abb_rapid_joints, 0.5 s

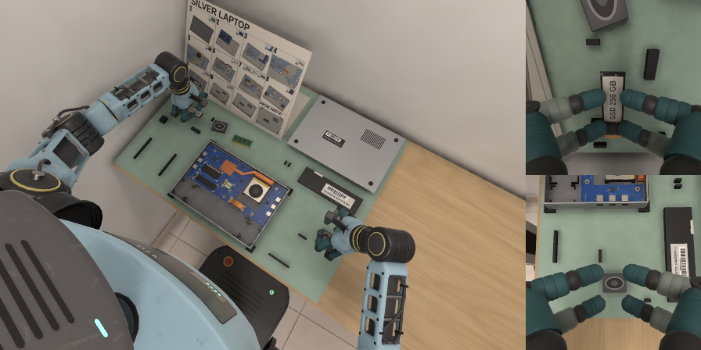R joints -4 32 -12 117 59 -90 27, 366 -157 116, 0 50 -86, 100 0 0, 16, tips 19 -16 109, 19 16 109, -19 16 109, -19 -16 109. L joints 29 44 -34 67 53 -79 5, 489 410 31, 0 0 -100, -100 1 0, 11, tips 19 13 109, 19 -14 110, -19 -14 110, -19 13 109. Torso joints 810. Base. Camera 191 -127 916, 25 22 -94, 55 -83 -5
T_ROB_R: MoveAbsJ [-3.7,32.2,-11.8,117.0,58.8,-90.1,27.4], vmax, fine, tool0;
T_ROB_R: g_MoveTo 15.9;
T_ROB_R: Set_thumb [18.6,-16.1,109.2];
T_ROB_R: Set_index [18.6,16.0,109.0];
T_ROB_R: Set_middle [-18.6,15.9,109.3];
T_ROB_R: Set_ring [-18.6,-15.8,109.3];
T_ROB_L: MoveAbsJ [29.5,44.3,-34.5,66.7,52.6,-79.1,5.2], vmax, fine, tool0;
T_ROB_L: g_MoveTo 11.2;
T_ROB_L: Set_thumb [18.6,13.1,109.3];
T_ROB_L: Set_index [18.6,-14.2,109.7];
T_ROB_L: Set_middle [-18.6,-14.0,109.8];
T_ROB_L: Set_ring [-18.6,13.3,109.3];
Set_torso [810.3];
Set_base [0.0,0.0,0.0];

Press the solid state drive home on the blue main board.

T_ROB_R: MoveAbsJ [-3.7,32.2,-11.7,117.1,58.8,-90.1,27.4], vmax, fine, tool0;
T_ROB_R: g_MoveTo 15.6;
T_ROB_R: Set_thumb [18.5,-16.1,109.2];
T_ROB_R: Set_index [18.6,16.1,108.9];
T_ROB_R: Set_middle [-18.6,16.1,109.4];
T_ROB_R: Set_ring [-18.6,-16.0,109.4];
T_ROB_L: MoveAbsJ [25.3,46.9,-33.8,75.1,53.0,-80.3,10.1], vmax, fine, tool0;
T_ROB_L: g_MoveTo 0.0;
T_ROB_L: Set_thumb [18.6,9.9,107.1];
T_ROB_L: Set_index [18.6,-8.5,106.0];
T_ROB_L: Set_middle [-18.6,-8.0,105.9];
T_ROB_L: Set_ring [-18.6,8.5,105.8];
Set_base [-0.1,0.2,0.0];
